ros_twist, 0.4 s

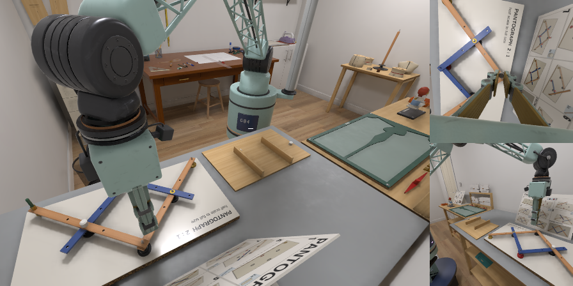R 1002 -134 116, -2 1 -100, 69 73 -1, 14. Base. Camera 1213 64 512, -79 -19 -58, -26 96 3

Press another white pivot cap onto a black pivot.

twist: {linear: {x: 0.040, y: -0.022, z: -0.034}, angular: {x: -0.01, y: 0.00, z: 0.00}}
gripper: {position: 0.000}
cmd_vel: {linear: {x: 0.000, y: 0.000}, angular: {z: 0.000}}
